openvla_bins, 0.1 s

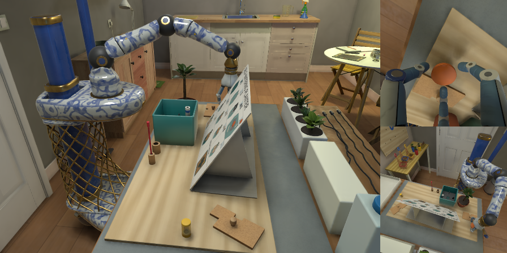R 193 -122 1328, 1 87 49, -12 49 -87, 65, tips 0 -41 147, 35 20 147, -35 20 147. Base. Camera 583, -2 -88 -48

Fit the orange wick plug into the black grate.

128 128 128 128 128 128 103 128 130 128 127 127 128 130 127 128 128 128 128
